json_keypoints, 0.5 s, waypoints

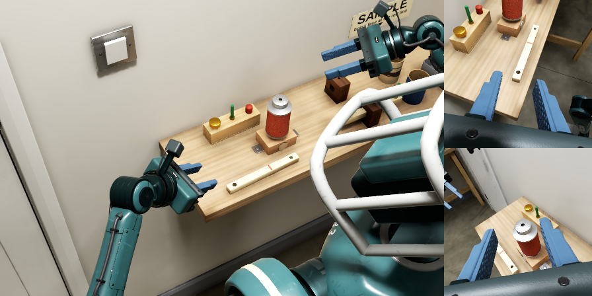R 499 -208 245, 42 81 -40, 88 -47 -4, 52. L 435 130 137, 27 -79 -55, -96 -22 -15, 38. Base. Camera -217 445 1084, 56 -31 -76, -48 -88 1
{"right": {"points": [448.8, -305.4, 293.6, 467.5, -190.9, 246.6, 530.5, -224.7, 243.7]}, "left": {"points": [402.5, 225.1, 202.8, 406.6, 123.5, 132.7, 462.7, 136.5, 141.3]}, "base": [0.0, 0.0, 0.000]}

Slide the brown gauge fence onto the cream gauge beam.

{"right": {"points": [472.6, -326.8, 273.8, 519.2, -233.2, 205.0, 564.1, -288.5, 197.3]}, "left": {"points": [453.3, 131.3, 137.0, 428.0, 39.8, 58.0, 486.2, 41.9, 58.4]}, "base": [0.0, -0.2, 0.000]}
